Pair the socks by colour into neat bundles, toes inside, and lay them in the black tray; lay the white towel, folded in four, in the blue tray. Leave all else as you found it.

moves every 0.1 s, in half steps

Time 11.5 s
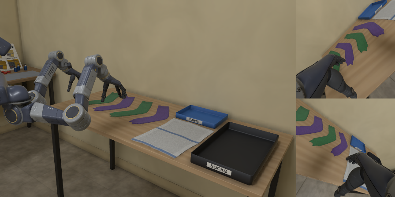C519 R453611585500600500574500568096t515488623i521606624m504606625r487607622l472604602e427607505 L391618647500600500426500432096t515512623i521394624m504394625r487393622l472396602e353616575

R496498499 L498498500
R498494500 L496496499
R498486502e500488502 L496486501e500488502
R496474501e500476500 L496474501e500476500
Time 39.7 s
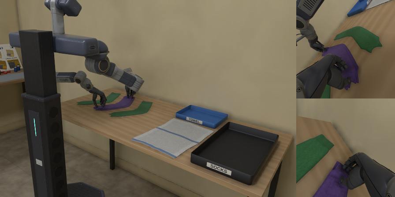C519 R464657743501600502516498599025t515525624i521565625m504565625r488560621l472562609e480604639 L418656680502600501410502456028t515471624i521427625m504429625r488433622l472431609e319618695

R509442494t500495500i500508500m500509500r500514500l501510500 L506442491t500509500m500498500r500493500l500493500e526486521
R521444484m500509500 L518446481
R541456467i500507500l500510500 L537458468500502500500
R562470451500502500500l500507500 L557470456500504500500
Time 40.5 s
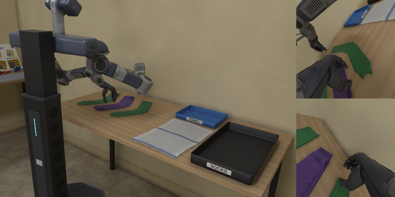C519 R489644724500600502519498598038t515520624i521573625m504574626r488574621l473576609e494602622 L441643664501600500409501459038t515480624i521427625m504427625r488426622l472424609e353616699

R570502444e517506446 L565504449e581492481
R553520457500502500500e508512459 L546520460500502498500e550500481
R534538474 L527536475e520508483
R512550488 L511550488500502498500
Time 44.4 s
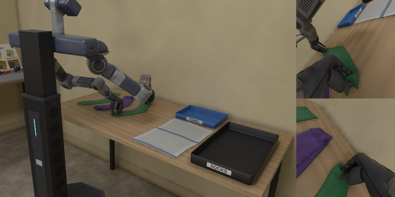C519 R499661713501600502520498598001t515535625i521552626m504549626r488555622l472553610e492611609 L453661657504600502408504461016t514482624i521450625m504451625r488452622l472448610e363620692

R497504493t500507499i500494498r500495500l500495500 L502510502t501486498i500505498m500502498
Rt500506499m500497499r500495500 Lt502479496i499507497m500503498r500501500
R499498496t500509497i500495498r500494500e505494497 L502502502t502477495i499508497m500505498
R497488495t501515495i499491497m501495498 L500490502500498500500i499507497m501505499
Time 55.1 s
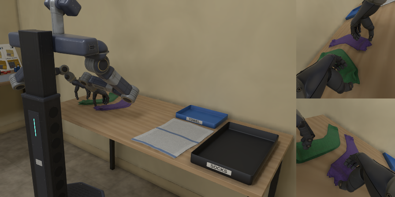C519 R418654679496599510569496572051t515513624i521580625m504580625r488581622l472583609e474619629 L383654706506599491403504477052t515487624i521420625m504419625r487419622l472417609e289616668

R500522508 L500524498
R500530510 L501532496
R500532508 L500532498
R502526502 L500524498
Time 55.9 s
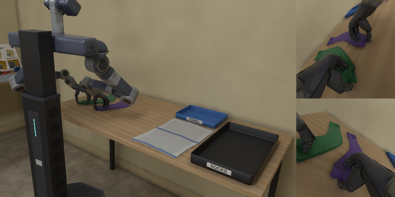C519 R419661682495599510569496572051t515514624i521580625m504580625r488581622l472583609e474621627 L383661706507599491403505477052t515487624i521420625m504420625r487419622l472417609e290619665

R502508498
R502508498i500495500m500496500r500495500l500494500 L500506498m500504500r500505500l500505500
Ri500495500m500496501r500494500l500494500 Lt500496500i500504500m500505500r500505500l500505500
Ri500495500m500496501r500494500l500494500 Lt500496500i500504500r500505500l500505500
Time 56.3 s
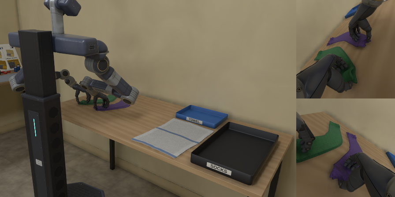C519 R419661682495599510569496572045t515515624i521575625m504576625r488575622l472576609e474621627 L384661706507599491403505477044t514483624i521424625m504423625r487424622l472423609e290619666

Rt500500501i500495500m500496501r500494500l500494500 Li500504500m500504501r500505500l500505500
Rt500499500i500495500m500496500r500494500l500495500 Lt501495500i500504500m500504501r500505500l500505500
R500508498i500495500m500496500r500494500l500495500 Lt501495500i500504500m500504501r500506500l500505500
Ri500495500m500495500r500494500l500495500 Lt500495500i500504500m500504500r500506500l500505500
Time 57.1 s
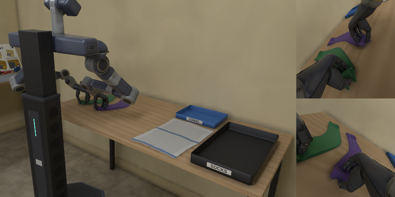C519 R419661682496599510569496572035t515514624i521564626m504566625r488561622l473562609e474621627 L384661706507599492403505477025t515473625i521434625m504432625r487436622l472436609e290619665

Ri500494500m500496501r500495500l500495500 Lt500495500i500505500m500504501r500507499l501505500
Ri500494499m500496500r500494500l500495500 L496506499t500495500i500505500m500504501r500506499l500505500
Ri500493499m500496500r500495500l500495500 Lt500495500i500505500m500504501r500505500l500505500
Ri500494500m499496501r500495500l500495500 Lt500495500i500506500m500504501r500505500l500505500
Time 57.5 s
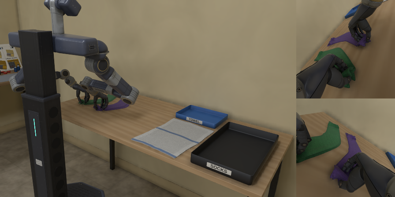C519 R419661682496599510569496572029t515514624i521557625m505560624r488555622l472556609e474621627 L384661706507599492403505477014t515467625i521439626m504437625r487443621l472442609e290619666

Ri500495500m499497501r500494500l500495500 Lt500495500i500506500m500504501r500505500l500505500
Ri500494500m500497501r500495500l500495500 Lt500494500i500506500m500504501r500505500l500505500
Ri500494499m500496501r500495500l500496500 Lt500494499i500507499m500504500r500505500l500505500
Ri500494499m500496501 Lt500493499i500507499m500504500r500505500l500504500
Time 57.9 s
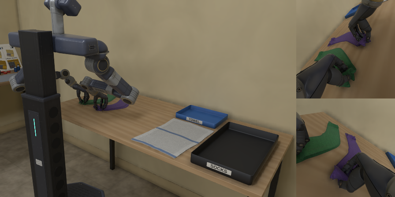C519 R419661682496599510569496572023t515514624i521551626m504555625r487549622l472550609e474621627 L384661706507599492403505477005t515463625i521444626m505442625r487448622l472448609e290619666

Rm500496501 Lt500492499i500508498m499504500r500505500
Ri500497499m500496501 Lt500497499i500502499m499504500
Rm500496501 Lm500504501
Rm500497501 Lt500494498i499503499m500499500r500500499l500499500
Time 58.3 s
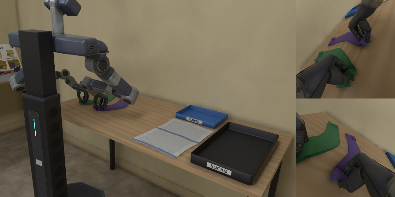C519 R419661682496599510569496572017t515515624i521546624m504548624r488547622l472549609e474621627 L384661706507599491403505477003t514464625i522445626m504446625r487453622l472451609e290619666

Rt500514499i500498499m500501500 Lt501487496i499507498m500500499
Rt501521498i499495498m500500499 Lt502481494i499510497m500501499
Rt502525496i499493497m500499499 Lt503477492i499512496m500503499
Rt502520496m500497500
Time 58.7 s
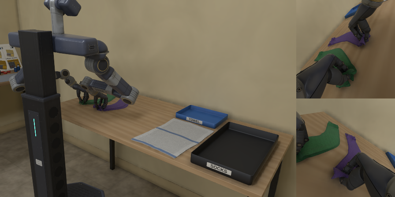C519 R419661682496599510569496572005t515525624i521544623m504547623r488547622l472549609e474621627 L384661706507599491403505477001t514462625i521446626m504445624r487452621l472450609e290619666

R502506498m500496499 L500508500
R504508499t501518496m500495499e506494501 L502508500i499512495
R504508501t501518495 L504506501
R506508501t501519495 L506506501
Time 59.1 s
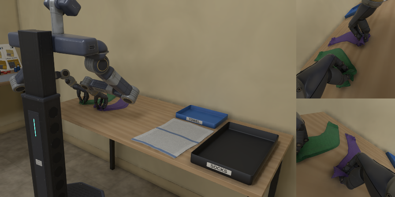C519 R419661682496599510569496572004t515526624i521545624m504545624r488546621l472549609e475620627 L384661707507599491403505477001t514462625i522446626m504446624r487452621l472450609e290619666

R508508502 L506506501
R508508500 L506506501
R508508500 L506506501
R508508502 L508506502
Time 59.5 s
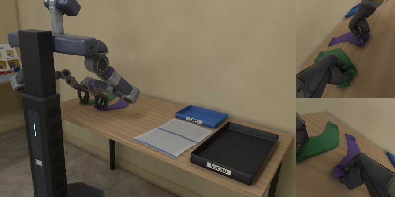C519 R420661683495599510569496572003t516526624i522545624m504544624r488546621l472549609e476620627 L385661707507599491403504477001t514462625i522446626m504446624r487452621l472450609e291619667

R508508502 L508506502
R510506502 L506506501
R510506502 L506506501
R508508502 L508506502
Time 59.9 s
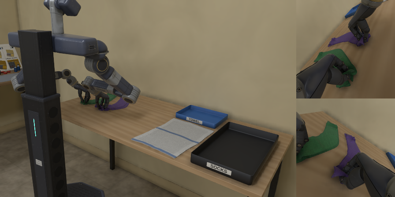C519 R421661683495599510569496572003t516526624i522545624m504544624r488546621l472549609e476619626 L386661707506599491403504477001t514462625i522446626m504446624r487452621l472450609e292619668

R508508502 L508506502
R510506502 L506506501
R510506502 L506506501
R508508502 L506506501
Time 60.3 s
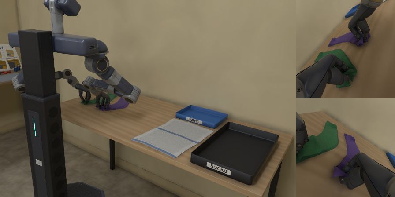C519 R423661684495599510569496572003t516526624i522545624m504544624r488546621l472549609e477619626 L387661708506599491403504477001t514462625i522446626m504446624r487452621l472450609e293619669

R508508502 L506506501
L506506501
R506506501 L506506501
R508502502 L506502501
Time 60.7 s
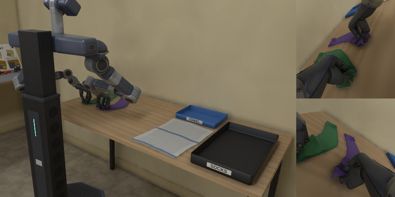C519 R423661684495599510569496572003t516526624i522545624m504544624r488546621l472549609e477619626 L388661708506599491403504477001t514462625i522446626m504446624r487452621l472450609e293620670

R512492502500500500500 L508492502
R513478505500500502500 L514476503499500504500
R515460505497500504500t501519495 L518460503
R515456505497498504500e515482507 L516456503499502504500
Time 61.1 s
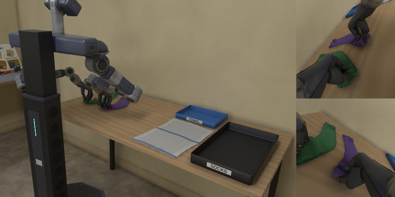C519 R426657685494599508569498572003t516527624i522545624m503546624r488547622l472549609e479618625 L391656709505599491403502477001t514461625i522446626m504445625r487452621l472450609e295618675

R511464504 L512464502499502504500
R508478502t501519495 L508478500
hold
L500498498
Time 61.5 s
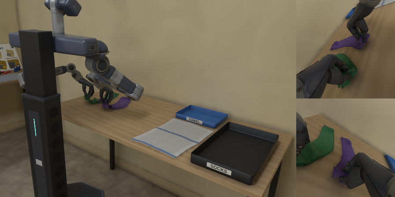C519 R428652686493599508568499573003t516527624i522546624m503546625r488547622l472549609e481615626 L393651710503599490402500478001t514461625i522446626m504445625r487452621l472450609e296617680

Rm501496498
hold
hold
R500500498498500502500
R500502498 L498502498
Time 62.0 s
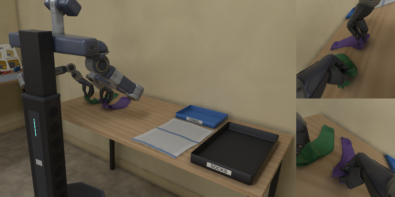C519 R428652686493599507568500573003t516527624i522546624m504546625r488547622l472549609e481615626 L393652710503599490402501478001t514461625i522446626m504445625r487452621l472450609e296617680

R500502498500500500500
hold
hold
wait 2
R508494502500498502500 L508494502500494502500
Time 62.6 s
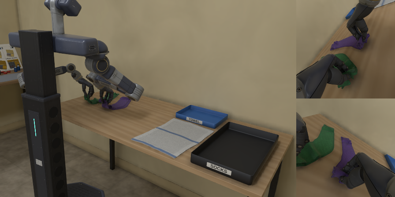C519 R428652686493599507568500573003t516527624i522546624m504546625r488547622l472549609e481616626 L392652710503599490402501478001t514461625i522446626m504445625r487452621l472450609e296617680

R517486505498494502500 L519486506497486504500
R532478512495488503500 L535478509497478507500
R545472521493482507500 L546472515498472510500
R552474526490482508500e539466477 L553474520498474512500e555478566
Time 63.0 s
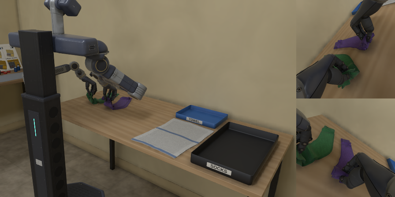C519 R434648689489599503562505578003t516527625i522546624m504546625r488547622l472549609e486612623 L399648712499599488407495464001t514461625i522446626m504445625r487452621l472450609e303615688

R553482531490484508500e532468482 L555484523495478513500e562472567
R552498537488490510500e521478488 L555500531493486515500e569474564
R549514540486494511500e511488498 L554514535493494515500e573474555
R544524537488498510500e504492503 L549524532493498513500e567478542
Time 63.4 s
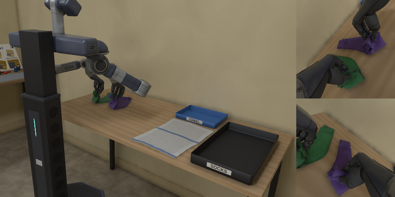C519 R445647697482598492554517582003t516527625i522546624m504546625r488547622l472549609e491607621 L411647719490598483413483454001t514461625i522446626m504445625r487452621l472450609e318609701

R537530532490498508500 L540530526494500511500t503479492
R528534524491498506500 L531532520494502509500
R521534518493500505500 L523532517497502507500
R516526513495500503500 L516526511499500506500
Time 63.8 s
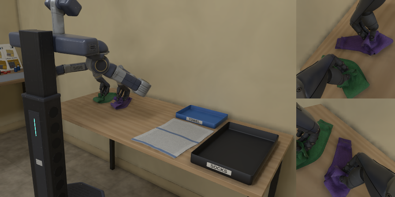C519 R451654703477596484553526581003t516527625i522546624m504546625r488547622l472549609e490607622 L418654724482596478414474456001t514461625i522446626m504445625r487452621l472450609e329607706

R511518508 L511518506i498511496
Rt500513497i499501500m500504500r499507501l498506501 L506508503500500500500t502489496i499503498m500498500r500493501l499494501
R500502498500500500500t499501499i500515503m500518502r499520502l498516502 Lt501507499i499489500m500488501r500482502l498483501
R498498498t499492500i501528503m500526502r499528501l500523501 Lt501520500i500484500m500482501r498473502l500477500
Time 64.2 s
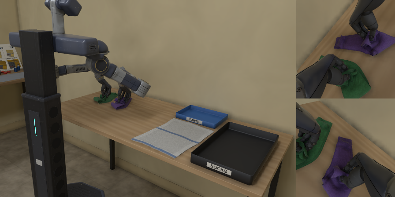C519 R453657704476596483552527581006t515529624i521548625m504552625r487554623l470555610e490607622 L420657725481596478414473456004t514461624i521443626m504441625r487445622l471444610e331607706

Rt500489500i500527501m500522500r500520500l502522499 Lt501522500i500480500m501483500r500480500
Ri499519499r501508498l502513498 Lr501490498l501490499
Ri499508498m500506499r501504498l501507499 Lt500506499i500493499r502496498l501494499
Rt500499500 Lt500501500m500499500
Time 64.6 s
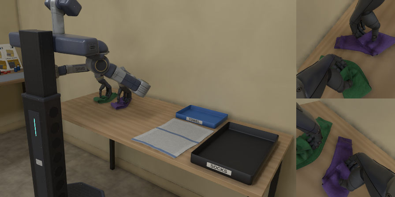C519 R453657704476596483552527581041t515518624i521575626m504574625r487573622l472577609e490607622 L420657725481596478414473456042t515482624i521424626m504425625r487425621l472425609e331607706

Ll501497500
hold
Li500501500
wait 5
L498498498
R498498500
hold
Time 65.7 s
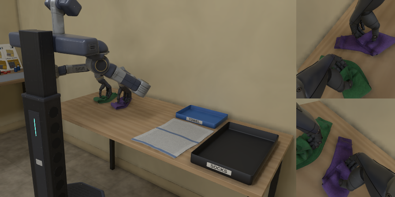C519 R453657704476596483552527581042t515518624i521576626m504575625r487576621l472578610e490607622 L419657725481596478414473456042t515482625i521425625m504424625r488424621l472422609e331607706

hold
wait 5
R498496498 L498496500
R500488498502500498500 L500488500502500498500
R502476500505500497500 L502474500503500494500
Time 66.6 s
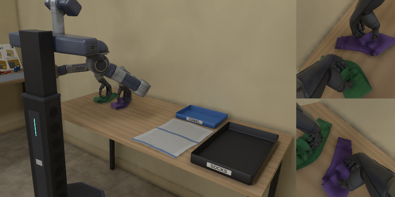C519 R453655704477596484552526581042t515518624i521576626m504575625r487576621l472578610e490607622 L420655725482596479414474456042t515482625i521425625m504424625r488424621l472422609e331607706

R504458501507502493500e509482504 L504456501504500491500
R502446498512502492500e514478503 L502446498507500487500
R491450484516504489500 L489450486509504483500
R476462467519508485500 L473464470510506480500e443516477
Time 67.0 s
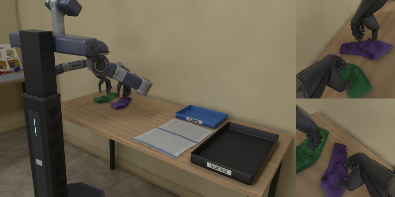C519 R453645703484599494556514582042t515518624i521576626m504575625r487576621l472578610e492604621 L419645724492598484411486456042t515482625i521425625m504424625r488424621l472422609e326607706

R461482448521512484500 L456482455511510476500
R455502438521512484500 L447502447511514476500
R463520450517510487500 L456520453508512481500
R476534469510506492500e490520490 L474532468507508487500
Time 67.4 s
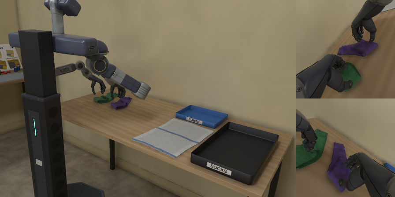C519 R445647693495599510563496578042t515518624i521576626m504575625r487576621l472578610e491610617 L410646715507599492407504463042t515482625i521425625m504424625r488424621l472422609e310616692

R489536486505502497500 L489534486
R497528495 L497528495
R500516498 L500516498
hold
